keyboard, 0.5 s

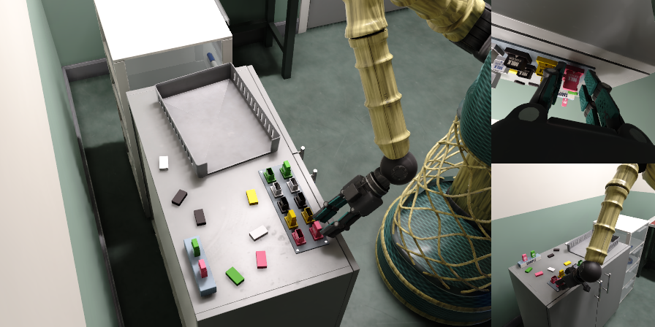R 228 1221 796, -66 71 -24, 33 0 -94, 36. Base. Camera 1264, 1 78 63, 100 -2 0

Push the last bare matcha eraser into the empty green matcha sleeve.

> a33 r58 s22 e10
